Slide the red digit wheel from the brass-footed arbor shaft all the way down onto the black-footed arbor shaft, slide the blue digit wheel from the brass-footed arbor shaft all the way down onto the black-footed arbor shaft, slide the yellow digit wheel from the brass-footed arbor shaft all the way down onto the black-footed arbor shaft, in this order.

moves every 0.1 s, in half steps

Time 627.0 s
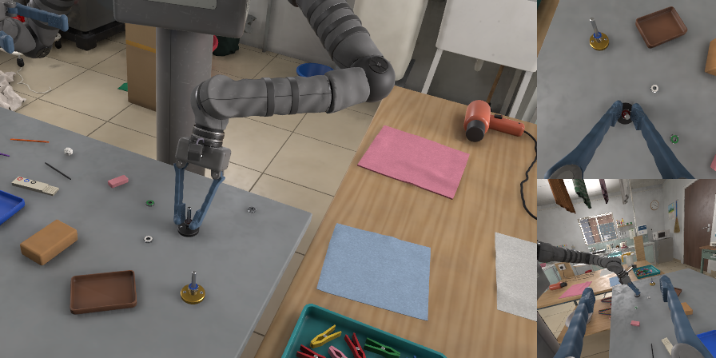C536 R401613510587507452452503412124e360659606 L481684457485591460406500535017e570617509

hold
hold
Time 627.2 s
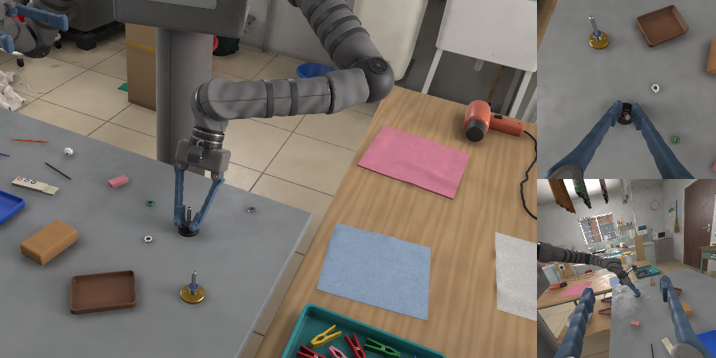C536 R401613510587507452452503412124e360659606 L481685457485590460406500535017e570618509

hold
L500502500500500500513
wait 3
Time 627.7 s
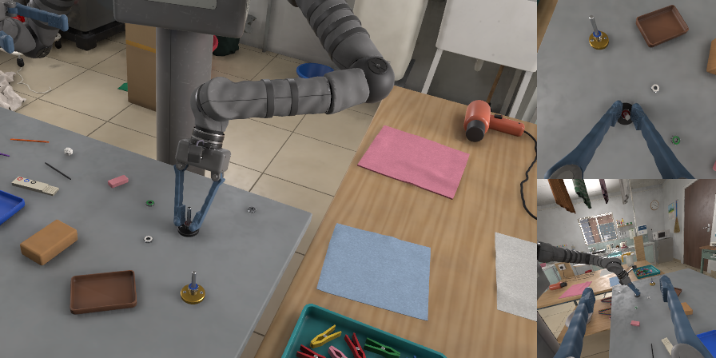C536 R401613510587507452452503412124e360659606 L481685457485590460406500535019e570618509

hold
hold
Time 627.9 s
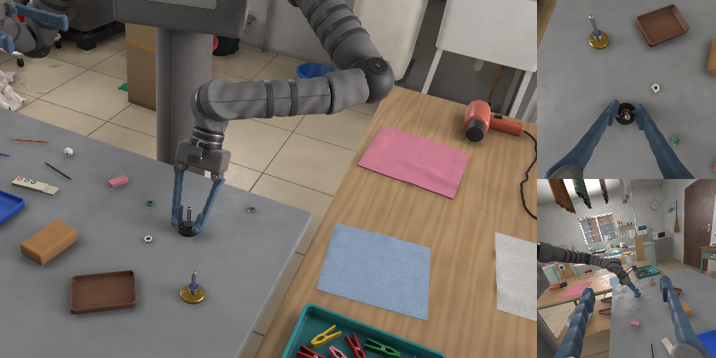C536 R401613510587507452452503412124e360659606 L481686457485590460406500535030e570618509

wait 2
L500482500
L500462500
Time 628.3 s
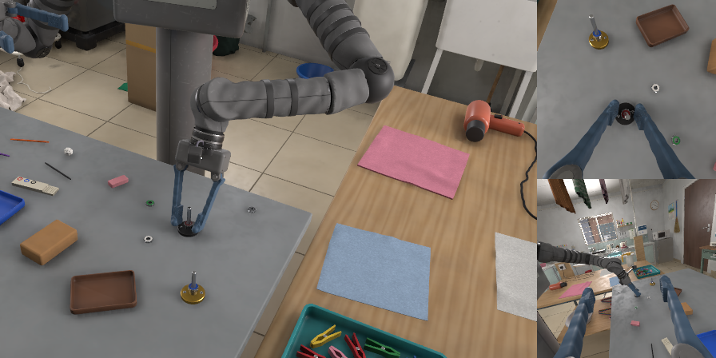C536 R401613510587507452452503412124e360659606 L481685457485591460406500535030e570618509

L500430500
L501412496
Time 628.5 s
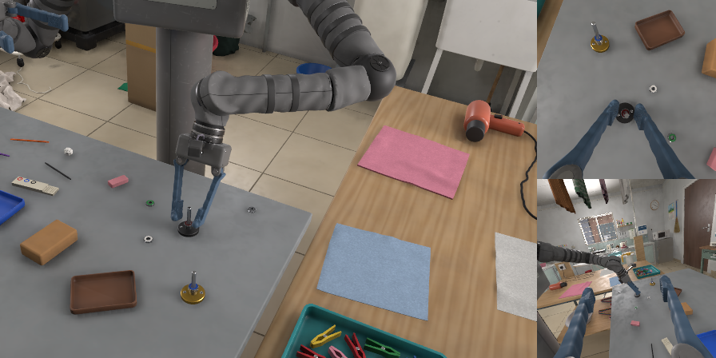C536 R401613510587507452452503412124e360659606 L481681457485590460406500535030e571615508

L504418480
L506438457
